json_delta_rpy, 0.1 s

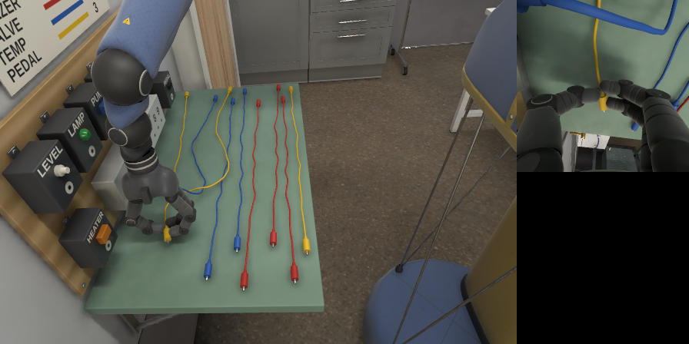R 811 72 827, -2 11 -99, -99 -14 0, 3, tips 0 -15 158, 15 4 159, -15 16 160. Base. Camera 534 523 1410, 10 -73 -67, -99 -4 -9

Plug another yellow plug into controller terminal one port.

{"arm": {"position": {"x": -9.6, "y": -0.8, "z": 9.8}, "rotation": {"roll": -0.3, "pitch": -0.1, "yaw": -1.0}, "grip": 0.00, "thumb": {"thumb_x": 0.0, "thumb_y": 1.9, "thumb_z": -0.9}, "index": {"index_x": 0.0, "index_y": -1.5, "index_z": -0.5}, "middle": {"middle_x": 0.0, "middle_y": -1.5, "middle_z": -0.5}}}
